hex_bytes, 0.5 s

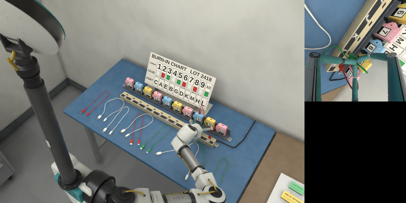R 235 1464 1045, 38 72 58, 33 -69 65, 0, tips 0 -2 165, 7 3 168, -7 3 168. Base. Camera 2300, -3 75 66, 100 4 0

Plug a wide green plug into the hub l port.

8067D5837800800800FF1800800800800800800800800800800800800
